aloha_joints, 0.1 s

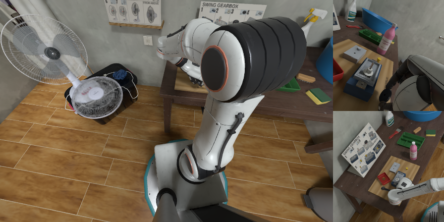R joints -9 7 117 -77 101 109, 481 -128 782, 5 -27 -96, -38 -90 23, 20, tips 21 37 176, 21 93 178, 9 64 89, -14 61 79, -31 59 72. Torso joints 257. Camera 7 146 1307, 50 -8 -86, -15 -99 0
[-0.150, 0.114, 2.041, -1.350, 1.771, 1.901, 0.15, 0.021, 0.037, 0.176, 0.021, 0.093, 0.178, 0.009, 0.064, 0.089, -0.014, 0.061, 0.079, -0.031, 0.059, 0.072, 0.257]

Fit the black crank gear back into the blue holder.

[-0.190, 0.158, 1.995, -1.377, 1.827, 1.777, 0.04, 0.022, 0.046, 0.175, 0.022, 0.086, 0.176, 0.009, 0.064, 0.089, -0.014, 0.062, 0.079, -0.031, 0.059, 0.073, 0.257]
